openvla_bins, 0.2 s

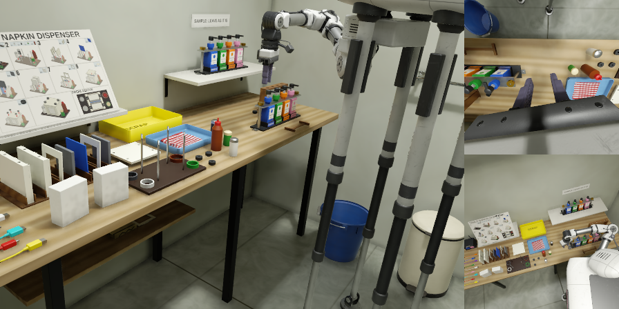R 136 -294 1623, -8 92 38, -38 32 -87, 35. Base. Camera 581, 8 -92 -38

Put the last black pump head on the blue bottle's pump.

done
